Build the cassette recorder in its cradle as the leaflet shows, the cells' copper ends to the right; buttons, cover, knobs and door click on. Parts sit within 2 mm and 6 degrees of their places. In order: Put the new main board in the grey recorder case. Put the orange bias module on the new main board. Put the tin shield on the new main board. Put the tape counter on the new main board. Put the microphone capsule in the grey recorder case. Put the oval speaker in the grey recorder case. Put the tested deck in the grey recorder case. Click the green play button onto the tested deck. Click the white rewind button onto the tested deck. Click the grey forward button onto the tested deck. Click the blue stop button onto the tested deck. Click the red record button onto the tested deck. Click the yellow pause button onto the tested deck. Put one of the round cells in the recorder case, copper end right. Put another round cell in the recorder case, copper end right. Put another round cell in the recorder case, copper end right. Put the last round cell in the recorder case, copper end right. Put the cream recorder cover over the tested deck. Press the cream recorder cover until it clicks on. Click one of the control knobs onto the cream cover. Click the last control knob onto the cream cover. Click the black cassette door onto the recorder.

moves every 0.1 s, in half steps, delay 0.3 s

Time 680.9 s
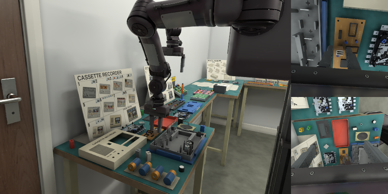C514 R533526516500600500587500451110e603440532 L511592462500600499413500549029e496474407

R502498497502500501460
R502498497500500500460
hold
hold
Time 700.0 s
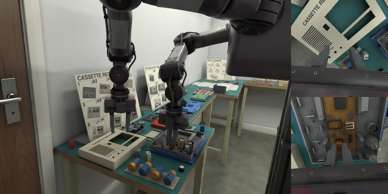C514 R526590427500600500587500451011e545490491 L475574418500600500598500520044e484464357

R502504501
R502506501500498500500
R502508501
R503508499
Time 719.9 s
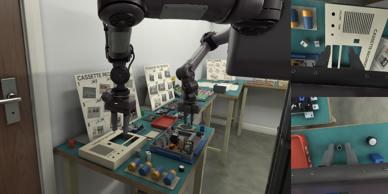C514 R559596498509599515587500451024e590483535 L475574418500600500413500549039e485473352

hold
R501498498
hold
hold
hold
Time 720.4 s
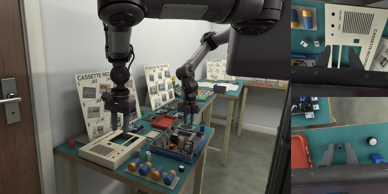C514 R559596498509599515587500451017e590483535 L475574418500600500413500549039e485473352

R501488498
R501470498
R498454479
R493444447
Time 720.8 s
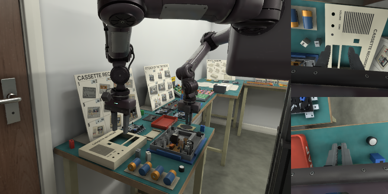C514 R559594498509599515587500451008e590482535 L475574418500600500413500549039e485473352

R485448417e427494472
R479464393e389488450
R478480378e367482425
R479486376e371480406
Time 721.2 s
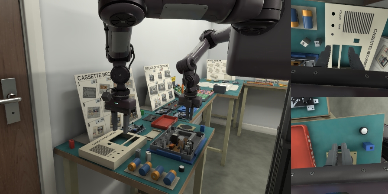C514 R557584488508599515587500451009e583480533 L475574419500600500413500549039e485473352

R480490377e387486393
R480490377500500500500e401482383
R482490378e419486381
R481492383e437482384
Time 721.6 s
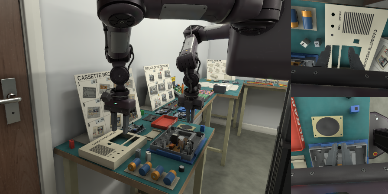C514 R552581461509598515587500451009e556476513 L475574418500600500413500549039e485473352

R484494397e457492400 Le499498504
R486496418
R492504441
R497514466
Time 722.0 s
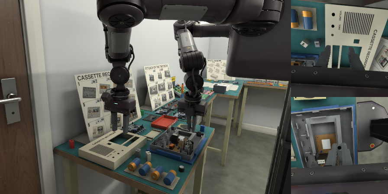C514 R547579436509598516587500451009e541473488 L475574418500600500413500549039e485473352

R500518483
R500518493
R501512498
R503506499500498500500
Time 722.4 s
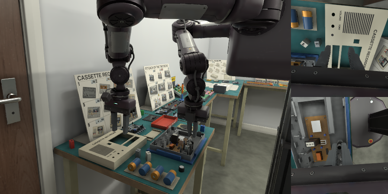C514 R546581427509598515587500451009e539477479 L475574418500600500413500549039e485473353

hold
R503498502
hold
hold
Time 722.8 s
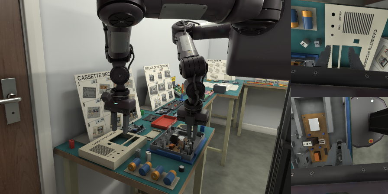C514 R546583427509598516587500452009e539478478 L475574418500600500413500549039e485473353

hold
hold
hold
R503500502
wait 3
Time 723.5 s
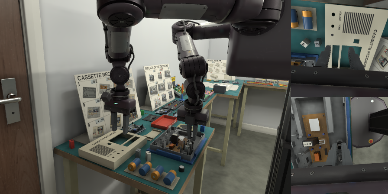C514 R546583427509598516588500452009e539478479 L475574418500600500413500549039e485473353

R503502499
R504504501
R504508501
R502510501499500502500
R502510501
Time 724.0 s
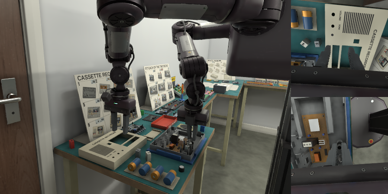C514 R546584427509598516588500452009e539478479 L475574418500600500413500549039e485473353

R502508501
R502504501
hold
hold
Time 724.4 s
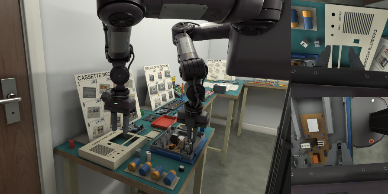C514 R546586427508599515588500452009e539479478 L475574418500600500413500549039e485473353

R502500501
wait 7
R502498501500500500514
R502498501500500500510
hold
hold
R504496501
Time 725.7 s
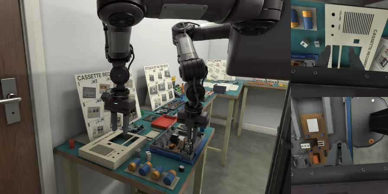C514 R546586427508599515588500452009e539479479 L475574418500600500413500549039e485473353

R504482505500498500500
R505470518499488502500
R505472557496456502500
R507482592492428502500
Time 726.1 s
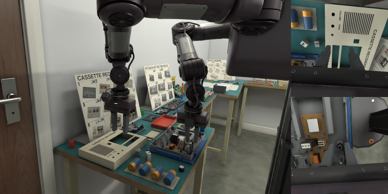C514 R546585427508599515588500452019e539478479 L475574418500600500413500549039e485473353

R509492613490414500500e538438599
R511496617488410499500e554434605
R510496612489410498500e567436604
R511496607489414498500e570434582
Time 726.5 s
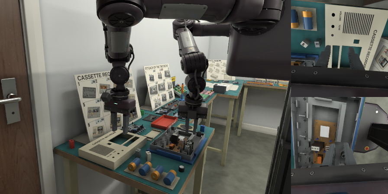C514 R547580445501599512600500497019e544467495 L475574418500600500413500549039e485473353

R513496601491418496500e571438566
R512496596493422495500e573456563
R511500583495434497500e573490563
R507508561495454497500e562514555
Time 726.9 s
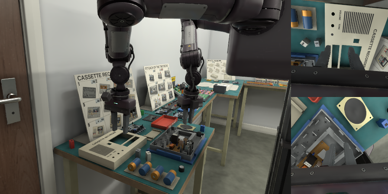C514 R548580466498600505586500552019e559453514 L475574418500600500413500549039e485473352

R506510538498472496500e536520532
R504506515501486498500
hold
hold
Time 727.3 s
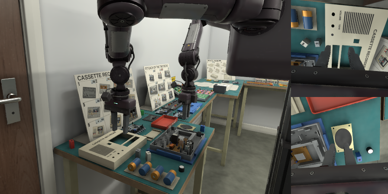C514 R550581483500600499555500584019e572453525 L475574419500600500413500549039e485473353

hold
hold
R501504498500500500540e501512503
R501510498500500500540e503520507
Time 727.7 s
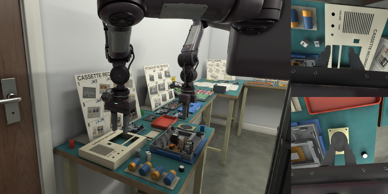C514 R550581483500600500553500585019e572454525 L475574418500600500413500549039e485473353

R500518500500502500540e503526509
R500524500500500500540e503532509
R501528498500500500540e505538511
R503530499500500500527e506544509
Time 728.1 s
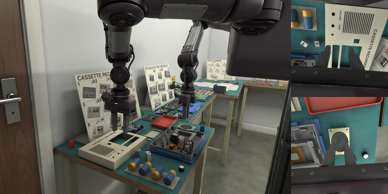C514 R550583483500600500553500585019e573457527 L475574418500600500413500549039e485473353

R503532499e510542510
R503532499e512546508 Le501502503
R501524498e510538507
R500518500e507526507
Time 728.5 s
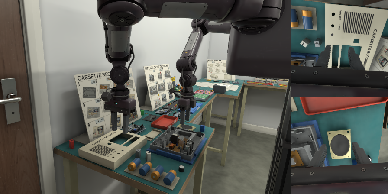C514 R550590483501600500553500585064e574467529 L475574418500600500413500549039e485473352

R503510499
hold
hold
hold
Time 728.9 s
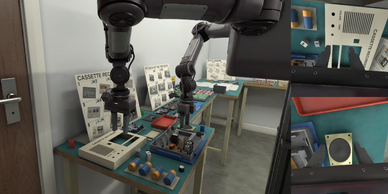C514 R550594483500600500553500585064e576473530 L475574418500600500413500549039e485473352

hold
R500500500500500500460
R500500500500500500460
R503498499500500500460
hold
R503500499502500501460
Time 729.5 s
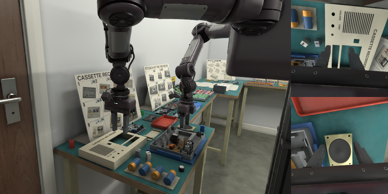C514 R550595483500600500553500585064e576473530 L475574418500600500413500549039e485473352

R501500498502500501490
R501496498500500500490
R501482498497500501490e515498506
R501464496e529498515
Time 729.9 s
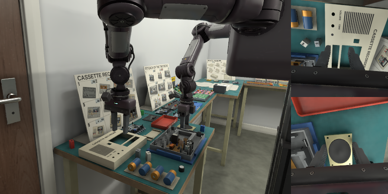C514 R550595483500600501553499585055e575473530 L475574418500600500413500549039e485473352

R495442482500500500500e525504510
R486430464e496490499
R472438435500498500500e449486475
R459456408500496500500
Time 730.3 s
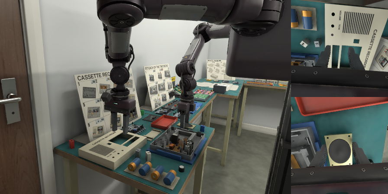C514 R549587481500600499553501585055e580472532 L475574418500600500413500549039e485473352

R456478394501496498500
R454490391
R456498392500498500500
R456498394499496502500
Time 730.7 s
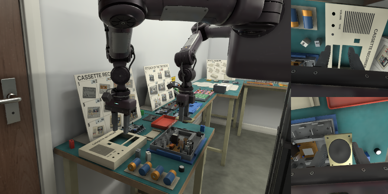C514 R543578467500600500552500586055e565471523 L475574418500600500413500549039e485474352

R458500398499496502500
R462502408
R471506426500498500500
R479512446e477512445
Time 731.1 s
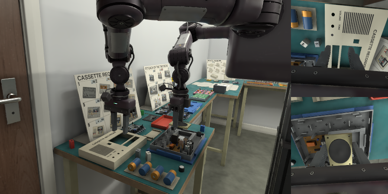C514 R532577443500600500550500587055e549476504 L475574418500600500413500549039e485474352

R488518468499498502500e488512465
R496524485e493510478
R501522496e498514492
R502514501e501510498
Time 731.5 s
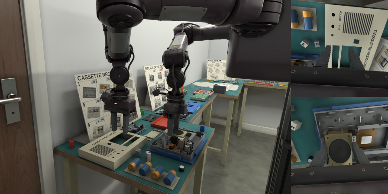C514 R526580427500600500549500587055e543479491 L474574418500600500413500549039e485472353

R502508501
hold
hold
hold
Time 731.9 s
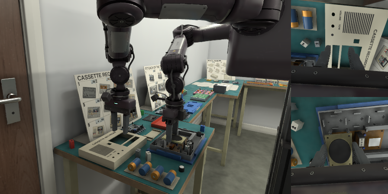C514 R525584427500600500548500588055e543481490 L475574418500600500413500549039e485473353

R503502502
R504504501
R504508501
R504508501
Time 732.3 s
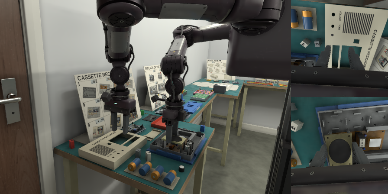C514 R525585427500600500548500588055e543481490 L475574418500600500413500549039e485473353

R502508501
R502506501
R503504499500500500500
R503500499
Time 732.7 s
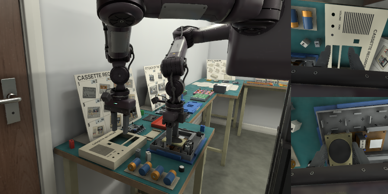C514 R525587427500600500548500588055e543483489 L475574418500600500413500549039e485473353

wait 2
R502500501500500500514 L502498501500500500540
R502500501500500500506 L502498501500500500540
L503498499500500500540
L504498501500500500540
L504498501500500500540
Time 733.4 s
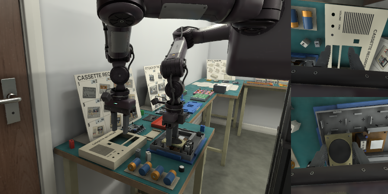C514 R526587427500600500548500588055e543483489 L475574418500600500413500549039e485473353

R503498499 L502498501500500500537
hold
hold
hold
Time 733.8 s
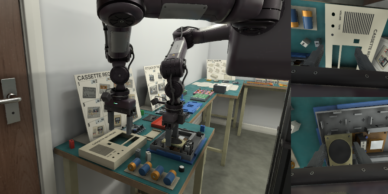C514 R525587427501600500548500588061e543483489 L475574418500600500413500549079e485473353

hold
R503490502 L504498508
R502474504 L509498523
R501466527500516500500 L511500547
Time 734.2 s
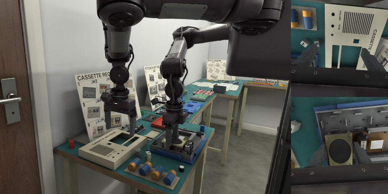C514 R525587427501600500548500588061e543483489 L475574418500600500413500549100e485473353

R499472565498542499500 L514506575
R497482595497560498500 L518510597
R497490614497570498500 L520514611
R494494618495574497500 L521514614
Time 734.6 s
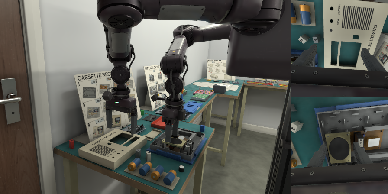C514 R525581433501600499561500579061e546480497 L476575428500600500413500549100e484474362

R494494618495576497500e568494581 L521514614e527516616
R495494616497576498500 L520514608e537514615
R493492616496576499500 L518512600
R493494616496574499500 L515512576
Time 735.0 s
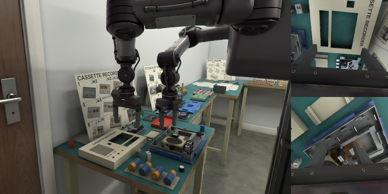C514 R523580459502600495594500535061e560479517 L480579453501600500413501549100e487478386

R491494618497574501500 L509514550
R490494617497576501500 L506512523
R488494616496576502500 L501506506
R488494613496574502500 L499500497
